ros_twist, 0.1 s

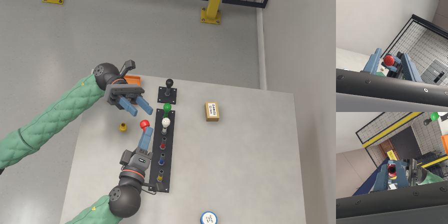R 950 254 269, 33 94 6, -24 14 -96, 17. L 935 316 290, 49 -81 32, -83 -34 44, 46. Camera 858 -326 1350, 12 51 -85, 99 -7 10

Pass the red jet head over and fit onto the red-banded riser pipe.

right_twist: {linear: {x: 0.006, y: -0.008, z: 0.000}, angular: {x: 0.04, y: 0.11, z: 0.02}}
right_gripper: {position: 0.000}
left_twist: {linear: {x: 0.000, y: 0.001, z: 0.000}, angular: {x: 0.00, y: 0.00, z: 0.00}}
left_gripper: {position: 0.046}
